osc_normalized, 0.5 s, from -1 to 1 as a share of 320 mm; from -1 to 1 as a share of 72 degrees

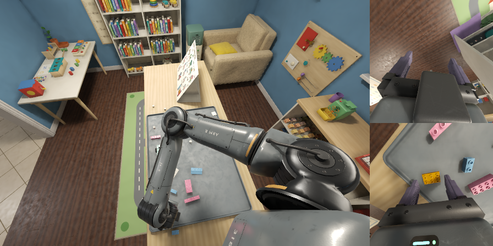R 246 -8 45, 0 0 -100, 31 -95 0, 64. L 206 611 98, 0 0 -100, 0 -100 0, 94. Base. Head -55 58. Camera 200 -57 832, 31 -44 -85, -82 -58 0

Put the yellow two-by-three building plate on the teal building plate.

[0.000, 0.000, -0.034, 0.000, 0.000, 0.000, -0.35, 0.000, 0.000, 0.000, 0.000, 0.000, 0.000, -1.00, 0.000, 0.000, 0.000, 0.000, 0.000]
